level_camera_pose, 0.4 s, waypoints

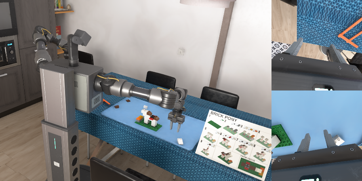R 347 973 1522, 0 100 0, 85 0 -52, 44. L -527 838 2053, 0 100 0, 83 0 -55, 85. Base. Camera 1025, 3 41 91, 100 -7 0
R587743631500600500585500448044 L368709763500600500583500445085 B500500500

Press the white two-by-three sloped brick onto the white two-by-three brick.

R592743612500600500600500498044
